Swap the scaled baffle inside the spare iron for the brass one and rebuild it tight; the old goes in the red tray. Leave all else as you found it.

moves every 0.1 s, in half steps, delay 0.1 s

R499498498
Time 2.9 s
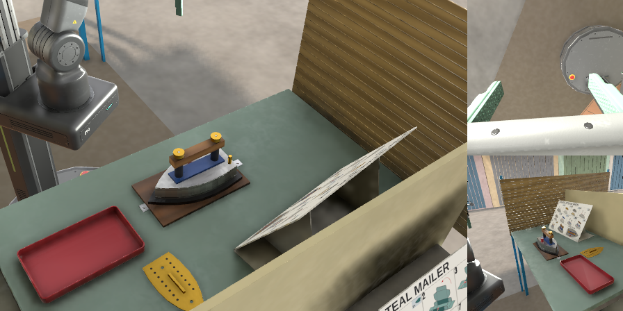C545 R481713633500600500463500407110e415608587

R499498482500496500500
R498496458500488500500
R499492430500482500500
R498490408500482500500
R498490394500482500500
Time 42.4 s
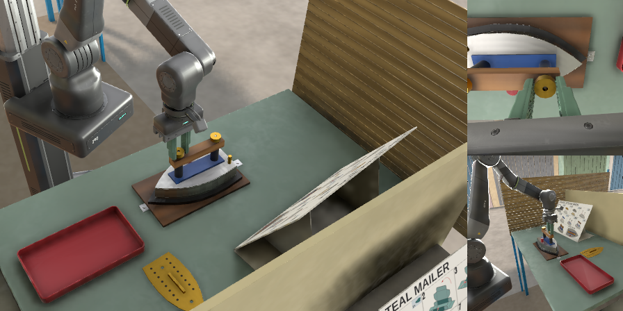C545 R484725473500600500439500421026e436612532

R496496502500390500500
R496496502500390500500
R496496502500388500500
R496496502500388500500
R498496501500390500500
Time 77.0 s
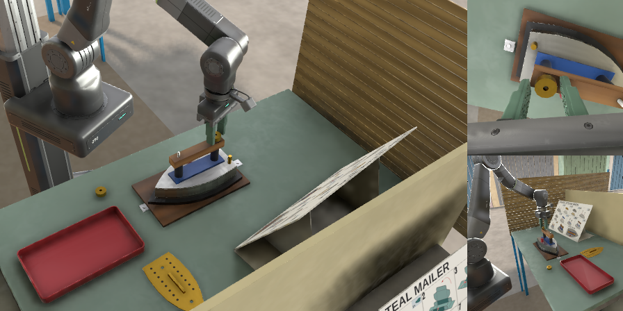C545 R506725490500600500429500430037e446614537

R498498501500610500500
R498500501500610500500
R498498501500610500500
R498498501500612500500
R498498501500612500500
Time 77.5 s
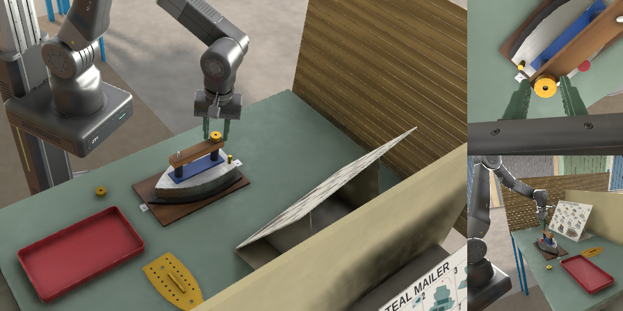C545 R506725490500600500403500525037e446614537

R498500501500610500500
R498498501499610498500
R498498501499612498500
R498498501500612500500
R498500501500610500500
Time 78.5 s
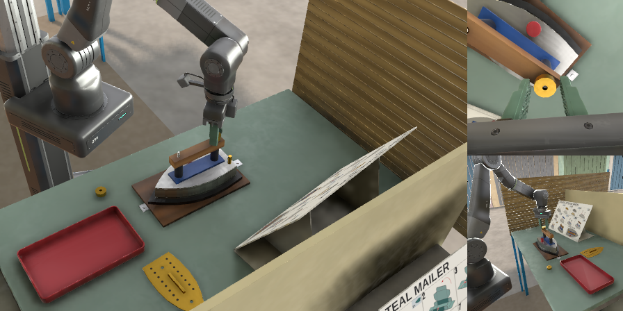C545 R506725489500600500522500598037e446614537

R498498501500500500463
hold
hold
hold
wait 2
R498500501500474500500
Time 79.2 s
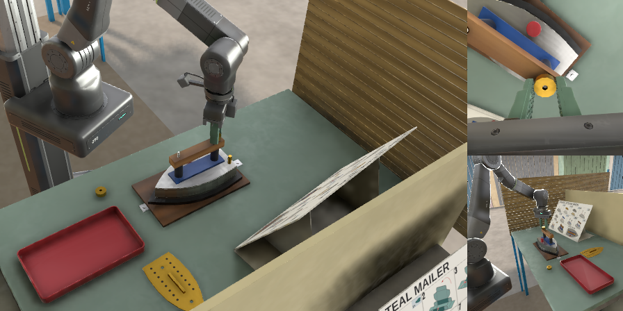C545 R506725489500600500522500598027e446614537

R498498501500430500500
R498498501500400500500
R498498501500390500500
R498498501500388500500
R498498501500388500500
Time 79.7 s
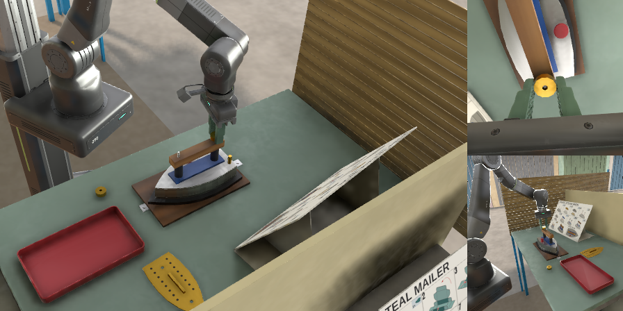C545 R506725490500600500441500580027e446614537

R498498501500390500500
R498498501500390500500
R498498501500388500500
R498498501500388500500
R498498501500388500500
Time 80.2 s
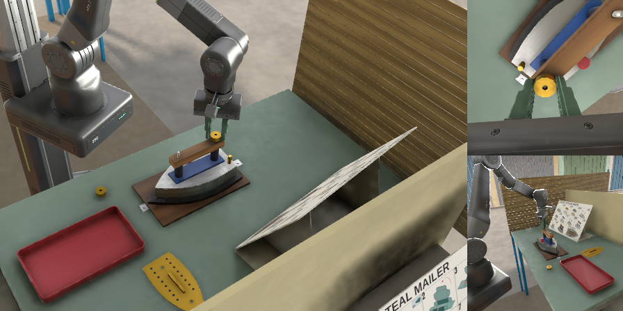C545 R506725490500600500401500490027e446614537

R500498500500388500500
R500498500500388500500
R500498500500388500500
R500498500500388500500
R500498500500388500500
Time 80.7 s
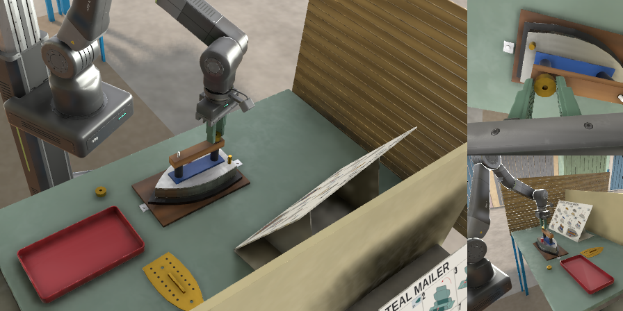C545 R506725489500600500459500409027e446614537

R500496500500390500500
R501496502500390500500
R501496502500388500500
R501496502500388500500
R501496502500388500500
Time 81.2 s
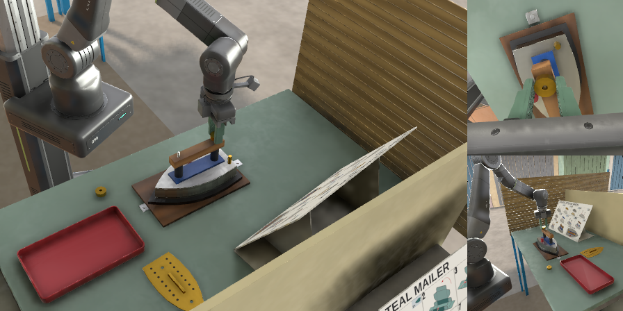C545 R506725489500600500558500418027e446614537

R501496502500388500500
R499496503500388500500
R499496503500388500500
R499496503500388500500
R499496503500390500500
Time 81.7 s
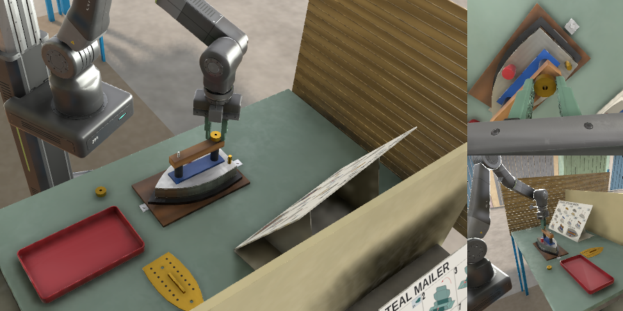C545 R506724489500600500600500509027e446614537

R499496503500414500500
R499498503500458500500
hold
hold
R498476501
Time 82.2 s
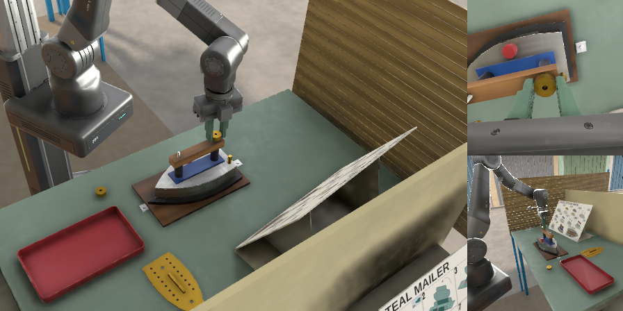C545 R506724489500600500589500546027e446614537

R501454506
R519446526500506500500
R540458549500514500500
R555488564500516500500
R558524566500516500500
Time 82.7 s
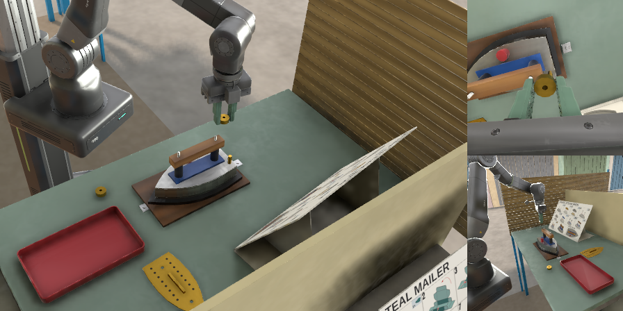C545 R514715498500600499592500539027e445613542

R553560560502516499500
R544584551502518499500
R538594545500518500500
R537594544499516498500
R533596541501516497500
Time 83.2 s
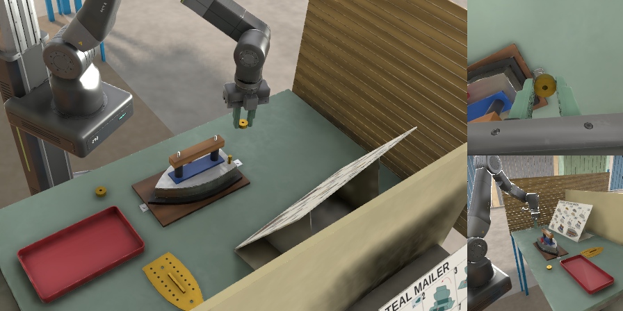C545 R526736512499600500597501524027e461621545

R529596537502516499500
R519582526500516500500
R510564515499516498500
R501542506
R498526501
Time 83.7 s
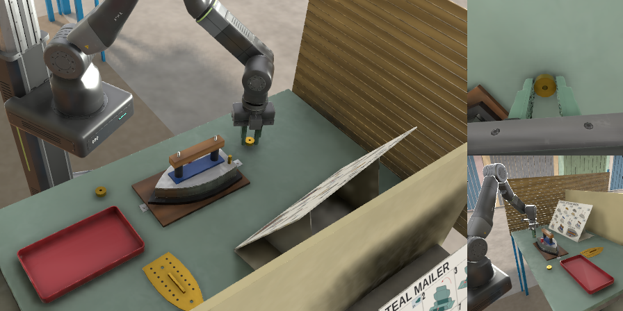C545 R531757519500600500599500511027e474630545

R498510501500500500500
hold
hold
R500500500500500500515
hold
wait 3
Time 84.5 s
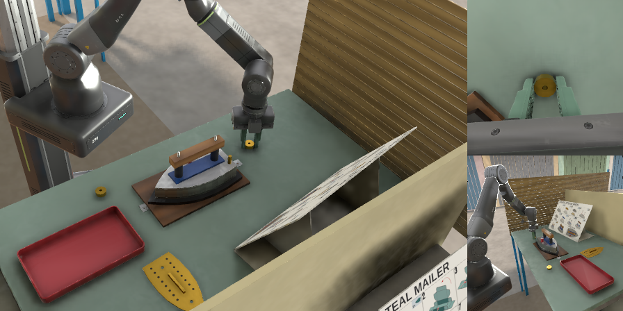C545 R531758519500600500599500511037e475631545

R497498499
R497484499
R497460499
R489434492500510500500
R475414479500530500500
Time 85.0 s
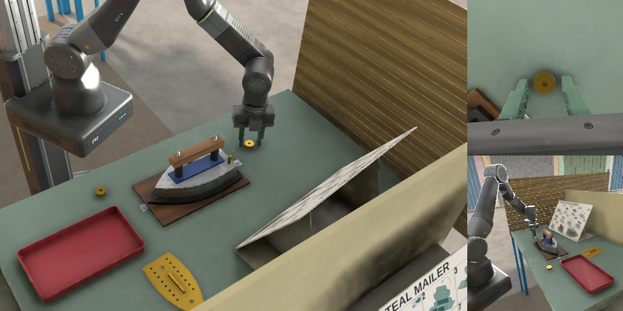C545 R531753518500600500599500510042e470627546

R463406465500544500500
R456406456500546500500
R451412451500546500500
R447414449500548500500
R442420447500548500500
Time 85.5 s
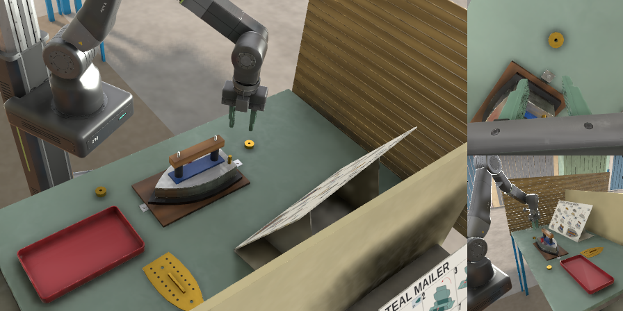C545 R521729508500600500596500471042e452616543

R436428441501546502500
R431446435501546502500
R427466428500546500500
R425494429498546501500
R430522433498546501500
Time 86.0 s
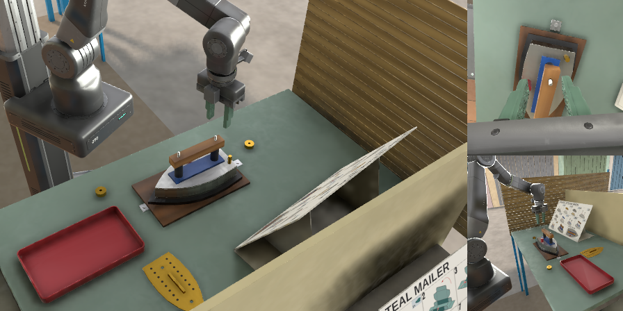C545 R503714490501600500574500433042e439611539

R448552451501536502500
R476578477500518500500
R494576497498504501500
R499546503
R499518503
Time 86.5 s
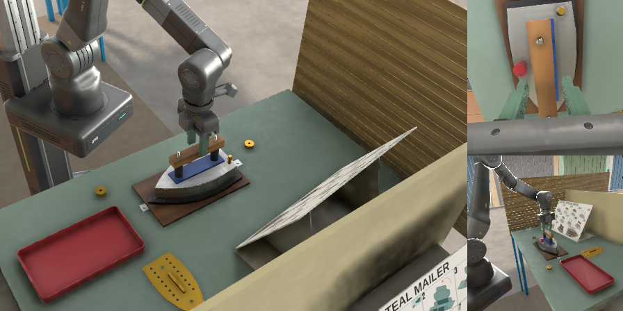C545 R495730481500600500558500419042e444614533

hold
hold
hold
R498500501500500500460
R498500501500500500460
R498498501500500500460
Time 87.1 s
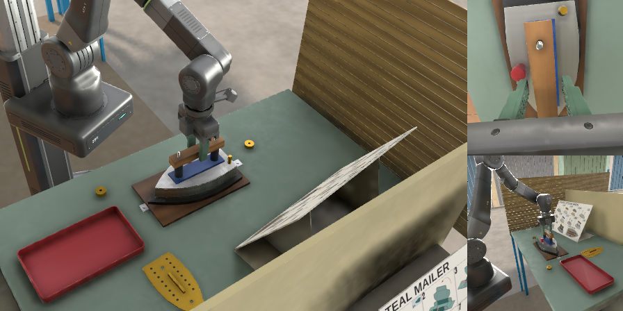C545 R495731481500600500558500419036e444614532

R499498503500500500464
hold
hold
R498486501
R498466501
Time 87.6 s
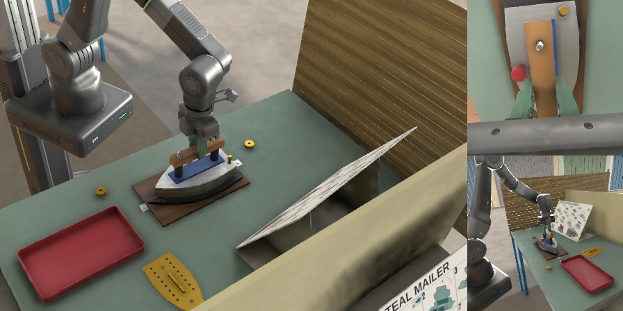C545 R495730481499600500558500419025e444614533

R498448501
R498436501
R510436490
R528444471
R545474453
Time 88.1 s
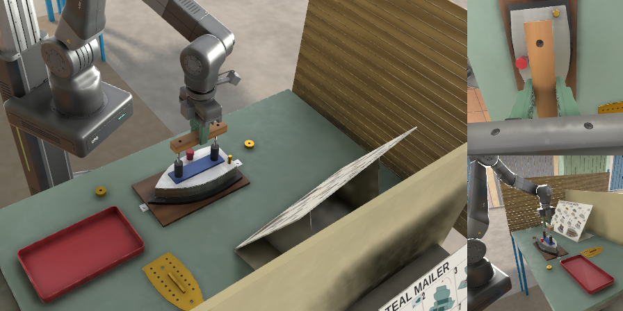C545 R498715479500600500558500419025e439612535

R553516442
R553554442
R547576452
R540588460
R535592463
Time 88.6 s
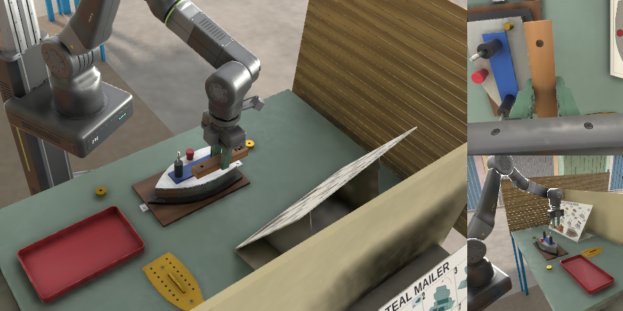C545 R511729465499600501558501419025e456624522

R531594465
R529596469
R523588476
R513572486
R506552494
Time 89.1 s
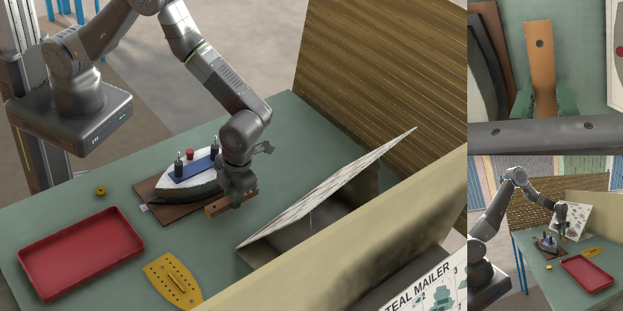C545 R518753457499600500558501419025e469639512

R502532499
R498516501
R498504501
R498500501
hold
hold
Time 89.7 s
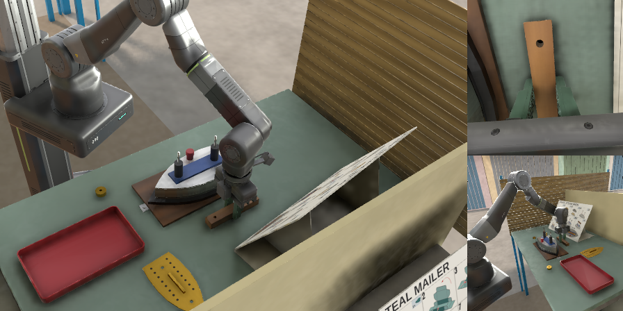C545 R519758457500600500558500419025e471641511

R499498503500500500517
hold
hold
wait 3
R498482501
R498450501
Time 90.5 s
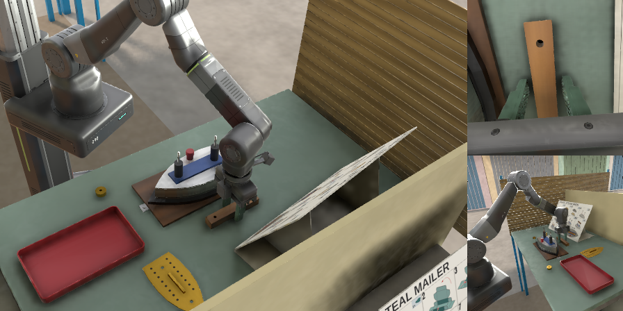C545 R519758457499600500558501419042e470641511

R489420506
R475406513
R459402522
R450402525
R443406529500500500500
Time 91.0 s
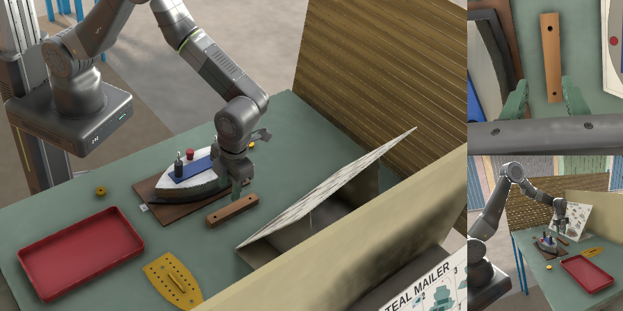C545 R513736460500600500558500419042e458626519

R437410531
R430420535
R421434538
R415466541
R418508542
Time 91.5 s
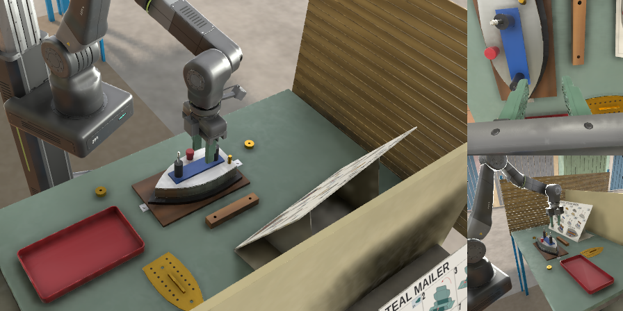C545 R494715469500600500558499419042e438612531

R439548530
R471572513
R495582503
R501578502
R499558503
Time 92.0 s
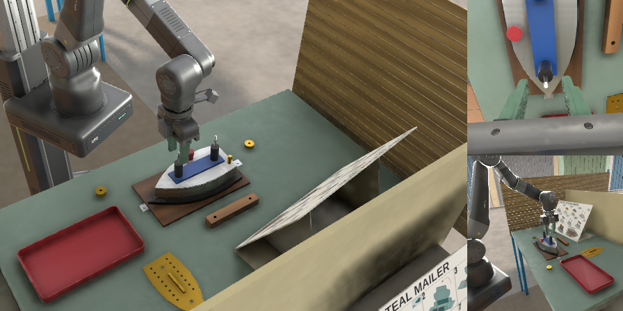C545 R484731473500600500558500419042e440614529

R498534501
R498516501
hold
hold
hold
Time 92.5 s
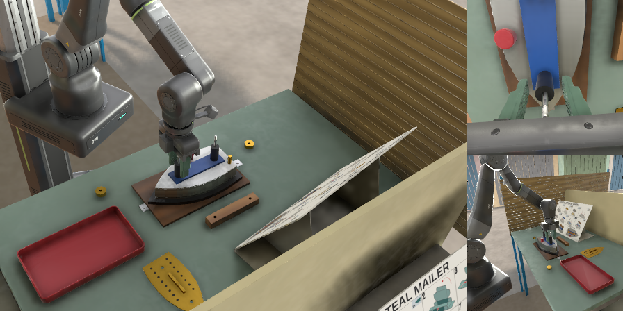C545 R484738473500600500558500419042e443616527

R499498503500500500460
R499498503500500500460
R498500501500500500460
hold
R498498501500500500460
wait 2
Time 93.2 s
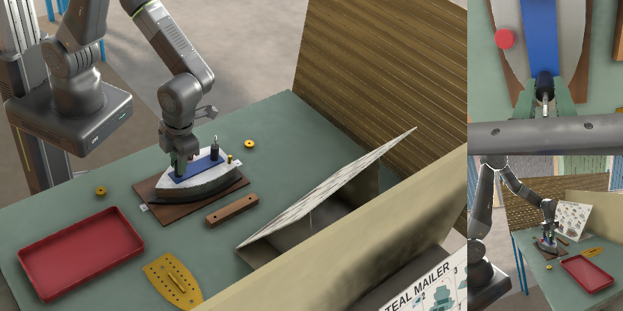C545 R484738473500600500558500419021e443616527

hold
R499484503
R499460503
R498438501
R498426501
R498422501
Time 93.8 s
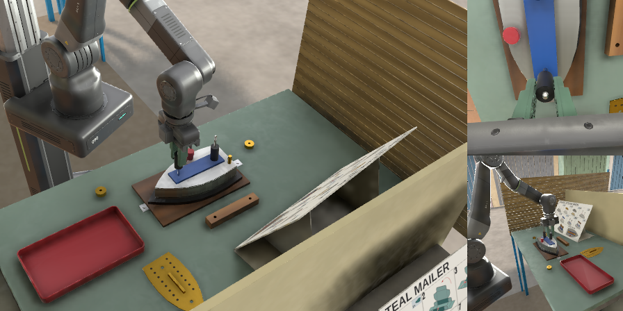C545 R484726473500600500558500419021e437612531

R499422503
R483428502
R454442500
R427476499
R416520500
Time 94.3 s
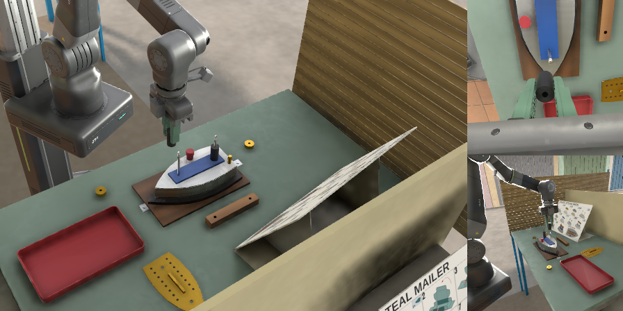C545 R475711473500600500558500419021e426608538

R419556501
R428578500
R434586499
R436588500
R441590500
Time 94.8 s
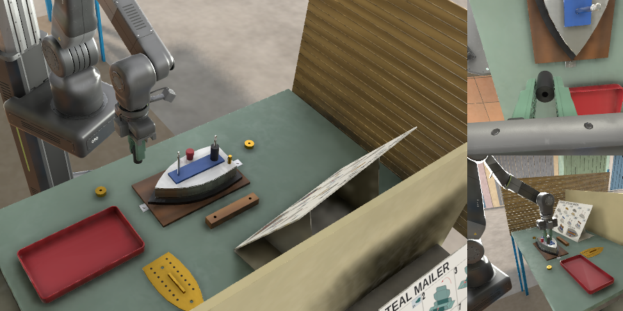C545 R456731473500600501558501419021e425609532

R446592502
R457584500
R473570501
R486552503
R495532503
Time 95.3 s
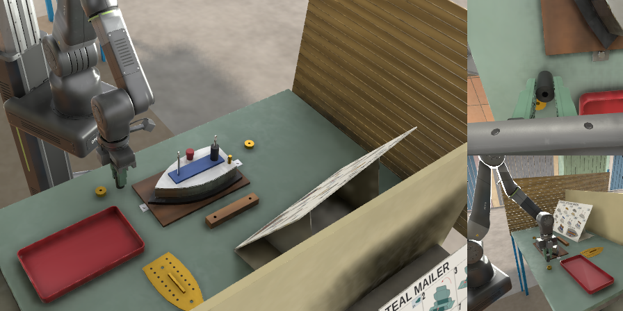C545 R446752472500600500558501419021e432615519

R498516501
hold
hold
R499500503500500500517
hold
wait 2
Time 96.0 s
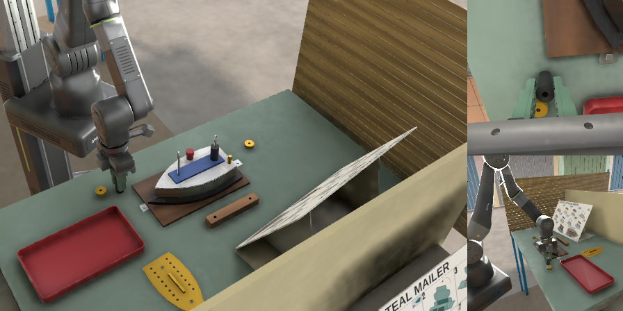C545 R446754472500600500558500419021e433616517

hold
hold
R500492500
R500462500
R504428503
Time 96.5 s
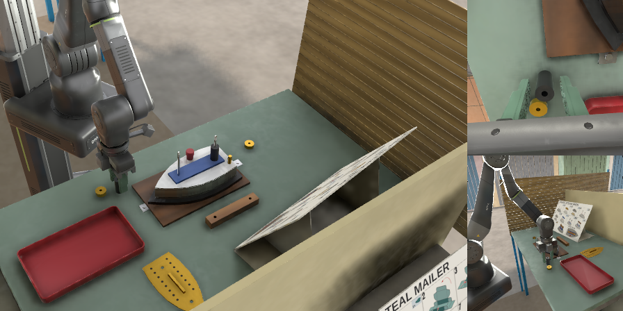C545 R446751472500600500558501419038e431614520

R516408509
R534406513
R551412514
R560418518
R568426520
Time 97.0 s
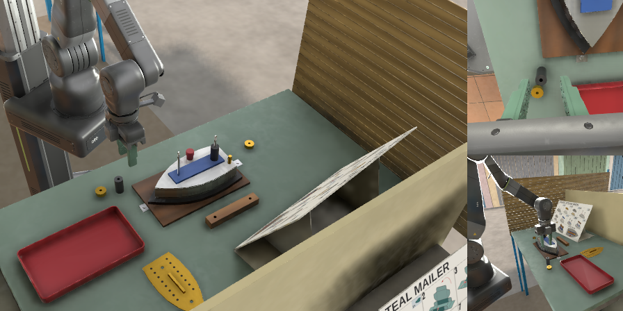C545 R456727475500600500558500419038e423607536

R575434521
R585448522
R591460526
R595476528
R597488527
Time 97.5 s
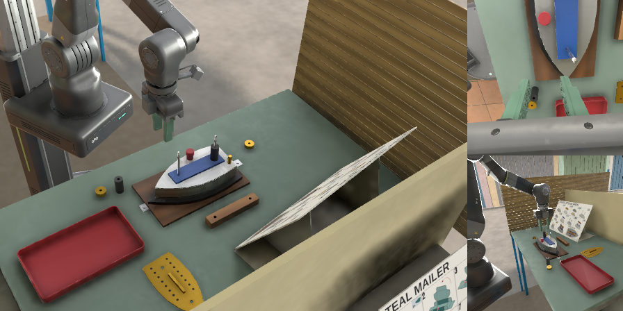C545 R479714482499600500558500419038e427607541

R599496528
R598504527
R591520526
R578538522
R546562514
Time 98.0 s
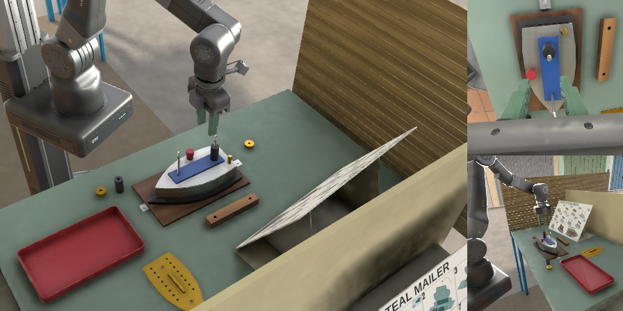C545 R504718489499600500558501419038e442612538

R514578506
R498578501
R496568500
R496548500499500498500
R498526501
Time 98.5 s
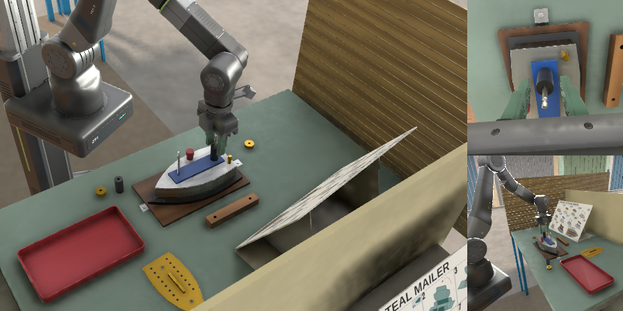C545 R506737489500600500558500419038e452618534

R498510501
R498502501
hold
hold
R498498501500500500462
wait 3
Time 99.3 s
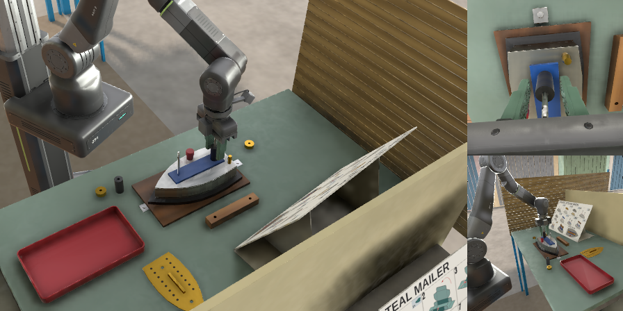C545 R506738489500600500558500419038e452618534

hold
hold
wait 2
R498484501
R498460501
R498438501
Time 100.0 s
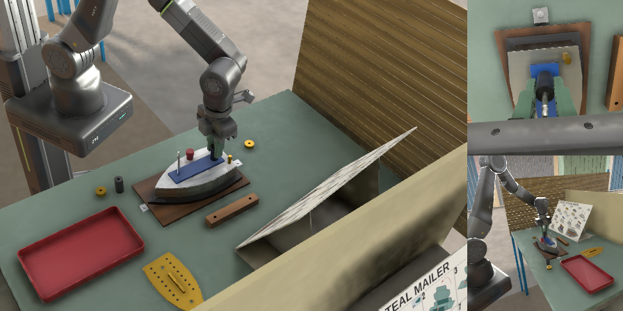C545 R506736489500600500558500419021e450617535

R498426501
R498422501
R498422501
R504428516
R513442541
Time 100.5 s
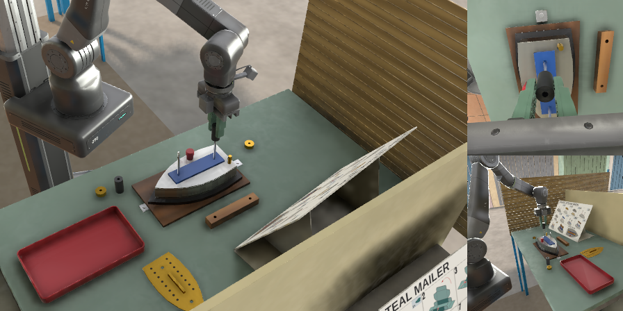C545 R506716490500600500558500419021e441612540

R521474564
R525518573
R524558569
R520580558
R517588548
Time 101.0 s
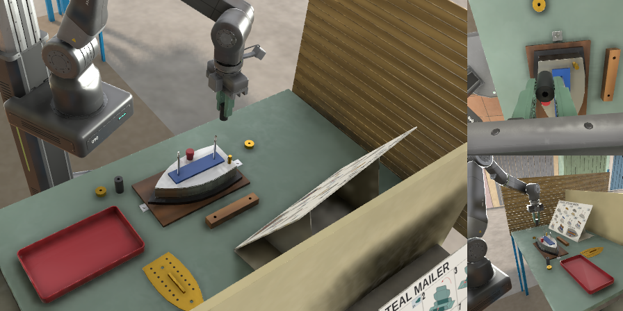C545 R512719506499600500558500419021e445612545

R515590544
R512592539
R510592535
R508584527
R502568517
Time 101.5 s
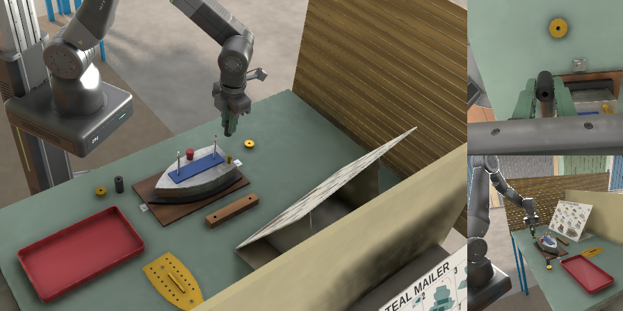C545 R516744517499600500558500419021e460620546

R500548509
R497530504
R498516501
hold
hold
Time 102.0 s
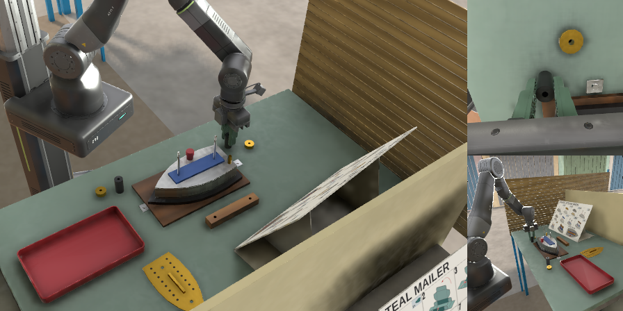C545 R516754519500600500558500419021e465623546

R498498501
hold
hold
hold
R497498499500500500533
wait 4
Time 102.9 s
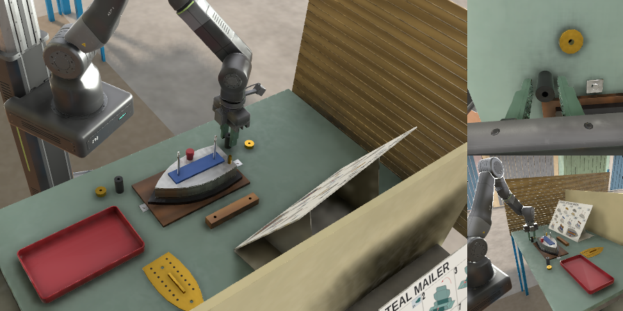C545 R516754519500600500558500419053e465623546

hold
R500486500
R499452498
R494420494
R487406484
